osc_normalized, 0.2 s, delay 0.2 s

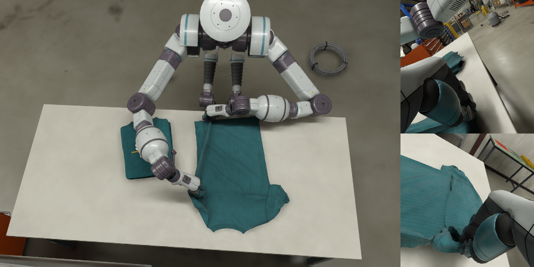R 925 -118 948, 0 0 -100, 31 95 0, 0, tips 20 47 154, 29 64 155, 7 61 154. L 481 -59 835, 2 -26 -97, -7 96 -26, 0, tips 19 -49 154, 31 -63 155, 6 -63 154. Base. Camera 1399 15 2638, -41 -6 -91, -8 100 -3

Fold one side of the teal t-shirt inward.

[-0.022, -0.086, -0.044, 0.000, 0.000, 0.000, 1.00, 0.000, 0.000, 0.000, 0.000, 0.000, 0.000, 0.000, 0.000, 0.000, 0.000, 0.000, 0.000, 0.000, 0.000, 0.000, 1.00, 0.000, 0.000, 0.000, 0.000, 0.000, 0.000, 0.000, 0.000, 0.000, 0.000, 0.000, 0.000]
